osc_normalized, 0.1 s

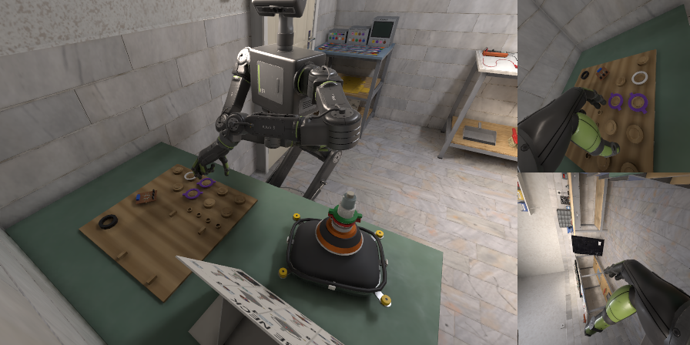R 15 256 173, -93 11 34, -13 80 -59, 96, tips 15 -12 123, 21 106 124, 4 106 125, -13 107 122, -28 104 102. L 478 138 121, 1 -1 -100, -84 55 -2, 77, tips 15 0 124, 24 -93 125, 6 -93 125, -10 -40 66, -21 -39 59. Base. Camera 753 774 650, -47 -63 -62, -79 62 -3

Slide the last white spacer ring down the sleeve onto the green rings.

[0.000, 0.000, 0.000, 0.000, 0.000, 0.000, -1.00, 0.000, 0.000, 0.000, 0.000, 0.000, 0.000, 0.000, 0.000, 0.000, 0.000, 0.000, 0.000, 0.000, 0.000, 0.000, 0.030, -0.165, -0.062, -0.002, 0.001, -0.096, -0.61, 0.000, 0.000, 0.000, 0.000, 0.000, 0.000, 0.000, 0.000, 0.000, 0.000, 0.000, 0.000, 0.000, 0.000, 0.000, 0.000, 0.000, 0.000]
